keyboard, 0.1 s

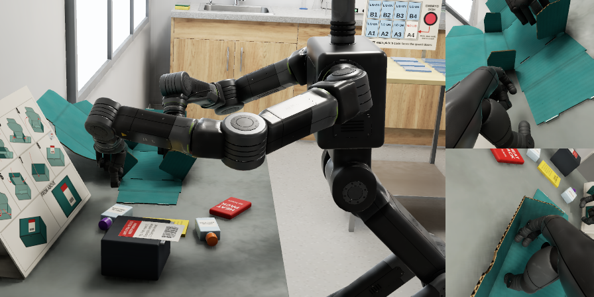R -92 621 1784, 0 100 2, 3 2 -100, 53, tips 15 13 125, 24 80 125, 6 81 125, -10 40 66, -21 39 60. L -222 596 1572, 0 100 6, 2 6 -100, 30, tips 16 -16 107, 16 -78 108, 6 -44 74, -10 -40 66, -22 -39 60. Base. Camera 1490, 1 30 95, 100 -4 0

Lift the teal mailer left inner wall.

R> x1 L> x1
